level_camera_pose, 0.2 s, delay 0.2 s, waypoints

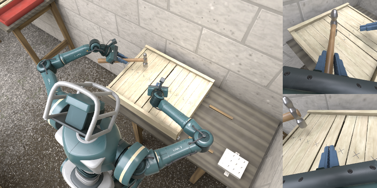R 52 1108 719, 9 57 82, 99 3 -12, 3. L -148 1063 877, 76 65 -1, -3 2 -100, 21. Base. Camera 1287, -4 86 51, 100 5 0
R513777430509557582599503488003 L463766469576565499497502400021 B500500500

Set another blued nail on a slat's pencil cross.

R503777440503556583600502495004 L463765469578563499497502400000
